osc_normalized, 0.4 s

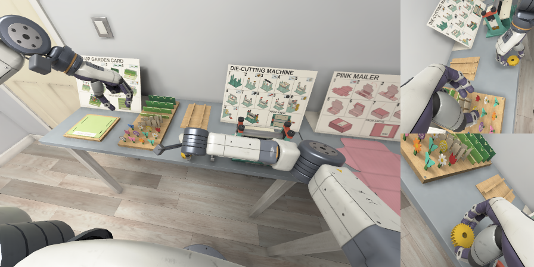R 455 155 55, 2 1 -100, 88 48 3, 36, tips 15 21 124, 24 71 126, 6 71 125, -10 40 58, -21 40 53. L 446 368 272, 0 0 -100, -69 72 0, 31, tips 15 -24 125, 24 -70 126, 7 -69 125, -10 -40 66, -21 -39 59. Base. Camera 128 18 541, 67 16 -72, 23 -97 0

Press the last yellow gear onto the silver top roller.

[0.009, -0.024, 0.689, 0.014, 0.012, -0.003, 0.56, 0.000, 0.000, 0.000, 0.000, 0.000, 0.000, 0.000, 0.000, 0.000, -0.006, 0.005, -0.002, 0.000, 0.000, 0.000, 0.000, 0.000, 0.000, 0.000, 0.000, 0.000, 0.35, 0.000, 0.000, 0.000, 0.000, 0.000, 0.000, 0.000, 0.000, 0.000, 0.000, 0.000, 0.000, 0.000, 0.000, 0.000, 0.000, 0.000, 0.000]
